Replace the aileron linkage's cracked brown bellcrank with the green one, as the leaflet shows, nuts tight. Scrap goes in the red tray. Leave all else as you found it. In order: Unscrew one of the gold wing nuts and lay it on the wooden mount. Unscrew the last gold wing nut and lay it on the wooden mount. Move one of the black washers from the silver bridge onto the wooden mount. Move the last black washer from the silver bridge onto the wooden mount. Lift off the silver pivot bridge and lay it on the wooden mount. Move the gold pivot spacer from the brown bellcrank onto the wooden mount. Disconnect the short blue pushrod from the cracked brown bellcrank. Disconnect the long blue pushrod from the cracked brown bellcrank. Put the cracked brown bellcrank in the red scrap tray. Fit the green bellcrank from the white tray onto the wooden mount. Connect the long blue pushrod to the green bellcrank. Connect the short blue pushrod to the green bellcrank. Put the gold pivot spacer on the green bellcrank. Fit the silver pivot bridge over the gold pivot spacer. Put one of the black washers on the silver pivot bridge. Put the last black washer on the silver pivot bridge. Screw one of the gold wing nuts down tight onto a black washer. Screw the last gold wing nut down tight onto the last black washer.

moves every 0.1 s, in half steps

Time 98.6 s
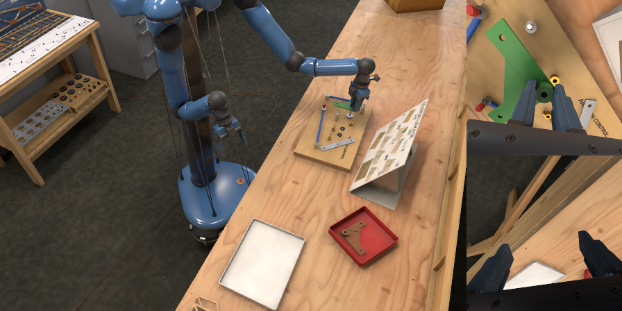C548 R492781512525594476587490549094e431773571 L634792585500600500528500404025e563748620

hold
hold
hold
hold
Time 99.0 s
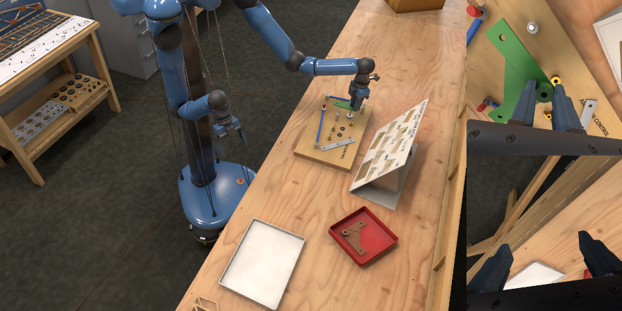C548 R492781512525594475587490549094e431773571 L634792586500600500528500404025e563748620

L499500502
L499506516500498500500
L498514533500496500500
L497518535500496500500
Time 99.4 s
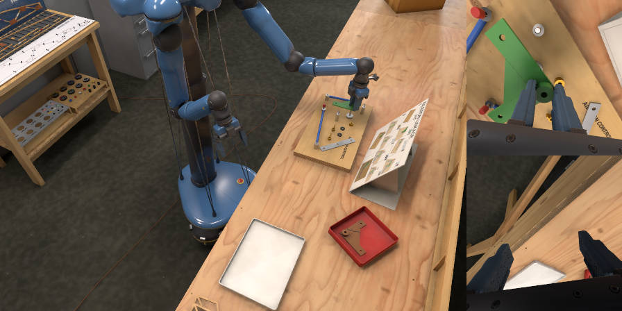C548 R492781512525594476587490549094e431773571 L634794589500600500529500404025e562750622

L499516529
L499510516
hold
hold
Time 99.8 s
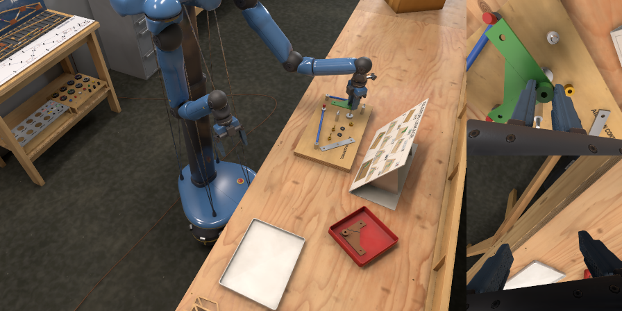C548 R492781512525594475587490549094e431773571 L634797593500600500530500405025e561752624

hold
hold
L498500499502498501500
L498502499
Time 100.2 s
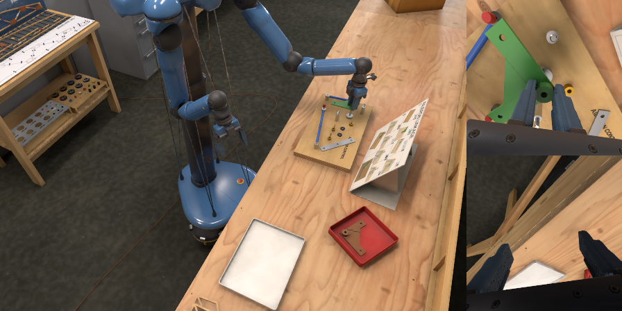C548 R492781512525594475587490549094e431773571 L633797593500600500530500405025e561751624

L498506499500498500500
L498508499
L498510499
L498510499
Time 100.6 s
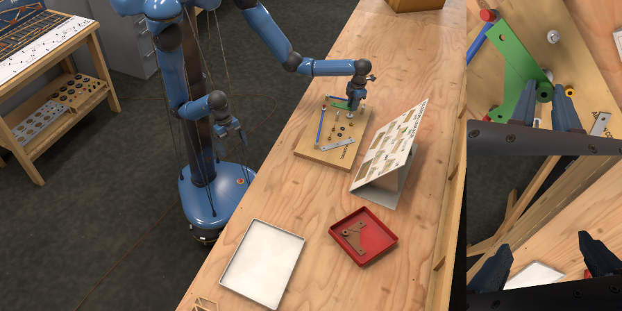C548 R492781512525594475587490549094e431773571 L633799593500600500532500405025e561752624

L498510499
L500510500
L500510500
L500510500
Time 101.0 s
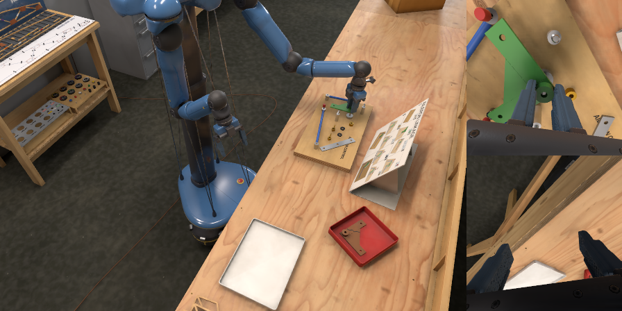C548 R492781512525594475587490549094e431773571 L633801593500600500531500405025e561752624

L498510499
L498508499
L500508500
L500510500
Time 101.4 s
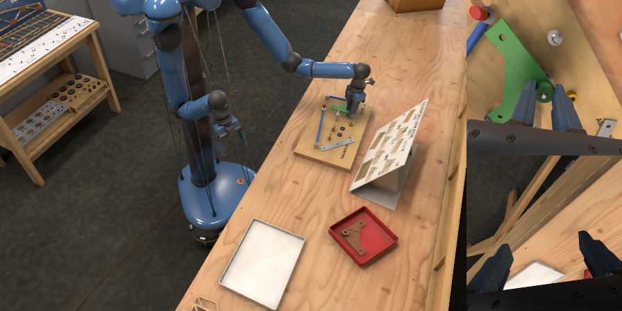C548 R492781512525594475587490549094e431773571 L633804593500600500531500405025e560752624

L498510499
L498510499
L500510500
L500510500
